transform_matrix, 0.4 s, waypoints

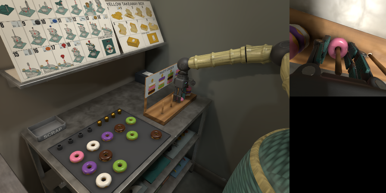R 830 -311 50, 0 0 -100, -38 93 0, 49. Base. Camera 30 417 647, 75 -44 -49, -48 -87 4
matrix: -0.926 -0.377 -0.002 0.830 -0.377 0.926 0.004 -0.311 0.000 0.005 -1.000 0.050; gripper: 0.049
base: 0.000 0.000 0.000

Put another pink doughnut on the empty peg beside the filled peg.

matrix: -0.926 -0.377 0.000 0.830 -0.377 0.926 -0.001 -0.311 0.001 -0.001 -1.000 0.049; gripper: 0.074
base: -0.001 0.000 -0.001
